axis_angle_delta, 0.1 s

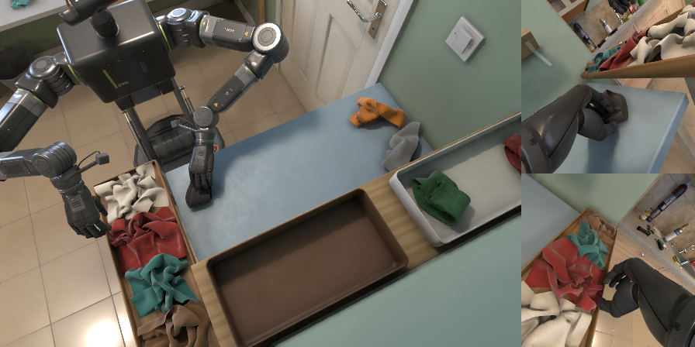R 556 -226 162, 3 0 -100, 99 -13 3, 30, tips 15 24 124, 21 69 125, 4 69 125, -12 70 122, -28 72 110. L 501 55 22, 30 -20 -93, -77 53 -36, 19, tips 15 -30 124, 21 -63 126, 4 -65 125, -13 -62 121, -28 -64 109. Base. Camera 977 85 1043, -37 15 -92, 44 90 -3

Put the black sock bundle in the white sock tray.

right position: 0.0 0.0 0.0; thumb: 0.0 0.0 0.0; index: 0.0 0.0 0.0; middle: 0.0 0.0 0.0; ring: 0.0 0.0 0.0; little: 0.0 0.0 0.0
left position: 0.0 -0.1 -0.1; rotation: -0.59 -0.81 0.00 3.6; gripper: 1.1; thumb: 0.0 -0.4 0.0; index: 0.0 0.5 0.0; middle: 0.0 0.4 0.0; ring: 0.0 0.5 0.0; little: 0.0 0.6 0.0
base: 0.0 0.0 0.0
